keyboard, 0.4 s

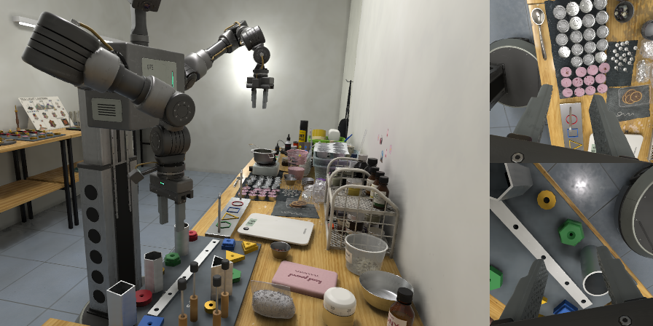R -169 341 751, 0 100 0, -76 0 64, 52. L 66 91 1444, 0 100 0, 87 0 -49, 40. Base. Camera 461, 1 24 97, 100 -4 0

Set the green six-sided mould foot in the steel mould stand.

R> f47
